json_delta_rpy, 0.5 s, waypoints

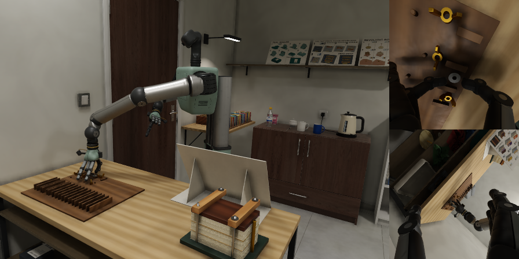R 279 -223 201, 34 76 -56, -31 65 69, 126, tips 0 -76 145, 23 74 147, 0 74 147, -23 74 147. L 652 78 19, 0 2 -100, -56 -83 -1, 24, tips 0 22 129, 23 -102 129, 0 -20 131, -23 -100 131. Base. Camera 611 1604 592, -33 -92 -21, -94 33 4

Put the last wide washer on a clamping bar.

{"right": {"position": {"x": -0.1, "y": 0.3, "z": 0.1}, "rotation": {"roll": -0.1, "pitch": -0.2, "yaw": 0.0}, "thumb": {"thumb_x": 0.0, "thumb_y": 0.1, "thumb_z": 0.1}, "index": {"index_x": 0.0, "index_y": -0.6, "index_z": -0.4}, "middle": {"middle_x": 0.0, "middle_y": -0.3, "middle_z": 0.0}, "ring": {"ring_x": 0.0, "ring_y": -0.1, "ring_z": 0.1}}, "left": {"position": {"x": -0.8, "y": -0.7, "z": -13.3}, "rotation": {"roll": -0.5, "pitch": -0.2, "yaw": 0.4}, "thumb": {"thumb_x": 0.0, "thumb_y": -0.7, "thumb_z": 0.1}, "index": {"index_x": 0.0, "index_y": 0.4, "index_z": 0.5}, "middle": {"middle_x": 0.0, "middle_y": 0.1, "middle_z": -0.1}, "ring": {"ring_x": 0.0, "ring_y": -3.5, "ring_z": -3.4}}, "base": {"forward": -0.4, "left": 0.4, "turn_left": 0.0}}
